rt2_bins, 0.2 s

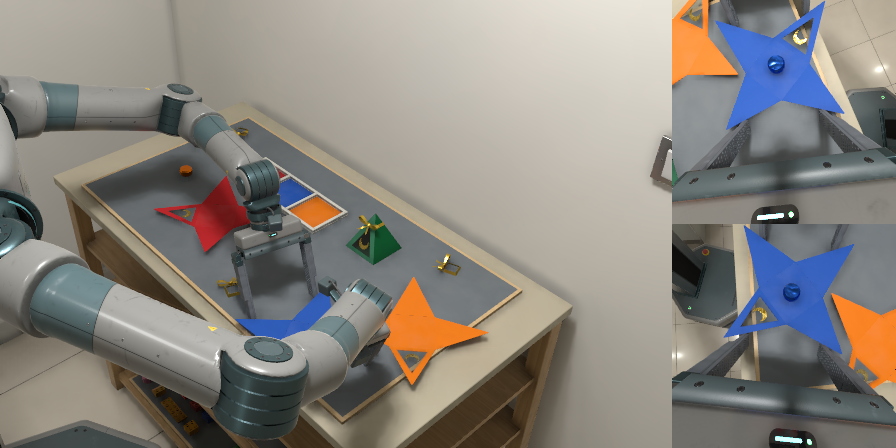R 562 -302 26, -4 35 -94, 100 8 -1, 128. L 545 -89 26, 3 -35 -94, -100 -8 0, 127. Base. Camera 148 -1164 1115, 34 71 -61, 91 -42 2

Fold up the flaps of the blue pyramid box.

0 128 128 128 164 130 127 0 128 128 129 92 125 128 0 128 128 128
